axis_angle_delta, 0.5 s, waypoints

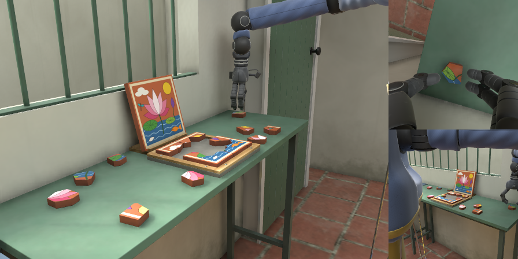R 433 -768 847, 1 1 -100, 38 93 1, 54, tips 0 -39 164, 15 38 165, -15 38 165. Base. Camera 753 712 1189, -7 -96 -28, -100 8 -2

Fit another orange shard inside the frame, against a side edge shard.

position: 0.0 -0.3 -0.2; rotation: -0.78 -0.01 -0.63 0.8; gripper: 5.5; thumb: 0.0 0.0 0.0; index: 0.0 0.0 0.0; middle: 0.0 0.0 0.0
base: 0.0 0.0 0.0
